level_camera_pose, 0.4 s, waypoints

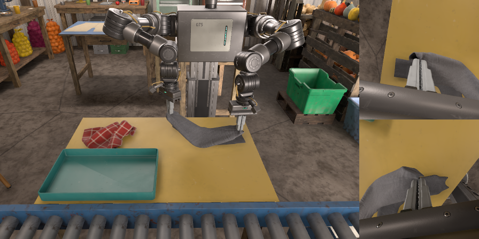R -40 611 1009, 1 100 -1, -63 1 78, 2. L 264 610 877, 0 100 -3, -99 -1 -10, 2. Base. Camera 1572, 0 55 84, 100 -1 0
R490653502501600499437501578002 L566653469500600497401499490002 B500500500

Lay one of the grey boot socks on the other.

R494671517500600500437500577002 L571671485500600500401500489001
